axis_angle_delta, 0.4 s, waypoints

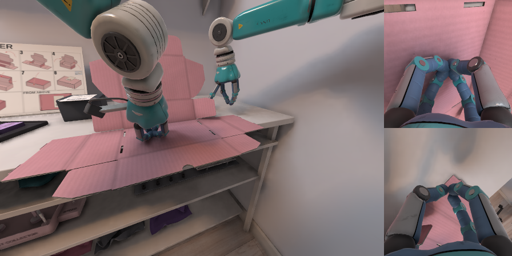R 559 -338 856, 1 -25 -97, -100 1 -1, 4, tips 0 -8 123, 9 0 124, 0 9 123, -99 0 106. L 481 -47 811, 55 -5 -84, 59 74 34, 0, tips 0 6 120, 4 0 117, 0 -5 117, -6 0 119. Base. Head -21 23. Camera 163 -34 953, 86 -33 -39, -36 -93 0

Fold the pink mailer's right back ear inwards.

right position: -2.4 2.1 0.8; rotation: 0.12 0.11 -0.99 5.5; gripper: 0.3; thumb: 0.0 0.0 0.0; index: -0.1 0.0 0.0; middle: 0.0 -0.1 0.0; ring: 0.3 0.0 0.2
left position: -0.1 0.2 -1.6; rotation: 0.31 0.91 0.29 0.7; gripper: 0.4; thumb: 0.0 0.2 0.1; index: 0.6 0.0 0.4; middle: 0.0 -0.5 0.4; ring: -0.5 0.0 0.2
base: 0.0 0.0 0.0
